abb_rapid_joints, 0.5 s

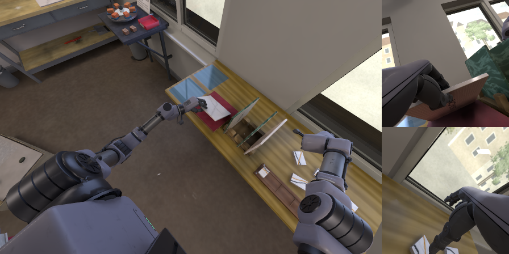R joints 70 3 8 137 33 -136, 805 -288 149, 24 -27 -93, 88 -34 32, 96, tips 15 -12 123, 26 105 124, 5 106 125, -16 106 122, -40 102 103. L joints 2 27 94 107 -25 -64, 584 279 138, 66 -48 -58, -62 9 -78, 4, tips 15 -31 124, 21 -49 125, 5 -50 124, -12 -43 55, -28 -41 50. Torso joints 526. Base. Camera 204 42 797, 31 29 -91, 68 -73 0
T_ROB_R: MoveAbsJ [69.8,3.2,8.2,136.9,32.6,-135.8], vmax, fine, tool0;
T_ROB_R: g_MoveTo 96.0;
T_ROB_R: Set_thumb [15.0,-12.0,123.1];
T_ROB_R: Set_index [25.9,105.4,124.4];
T_ROB_R: Set_middle [5.0,106.3,125.3];
T_ROB_R: Set_ring [-16.1,106.2,121.7];
T_ROB_R: Set_little [-39.7,102.0,103.2];
T_ROB_L: MoveAbsJ [2.1,27.1,93.9,106.6,-24.5,-64.4], vmax, fine, tool0;
T_ROB_L: g_MoveTo 4.0;
T_ROB_L: Set_thumb [15.3,-30.9,124.1];
T_ROB_L: Set_index [20.6,-49.4,125.2];
T_ROB_L: Set_middle [5.0,-50.5,123.9];
T_ROB_L: Set_ring [-11.8,-42.7,55.5];
T_ROB_L: Set_little [-27.8,-40.5,50.4];
Set_torso [525.8];
Set_base [0.0,0.0,0.0];

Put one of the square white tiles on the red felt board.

T_ROB_R: MoveAbsJ [69.7,3.2,8.2,136.9,32.6,-135.7], vmax, fine, tool0;
T_ROB_L: MoveAbsJ [1.2,27.8,82.2,126.5,-33.7,-94.2], vmax, fine, tool0;
T_ROB_L: g_MoveTo 0.0;
T_ROB_L: Set_thumb [21.4,-63.7,109.8];
T_ROB_L: Set_index [19.1,-28.3,113.4];
T_ROB_L: Set_middle [5.0,-44.3,120.8];
T_ROB_L: Set_ring [-11.7,-42.7,55.4];
T_ROB_L: Set_little [-27.6,-40.6,50.3];
Set_base [0.0,-0.2,0.0];
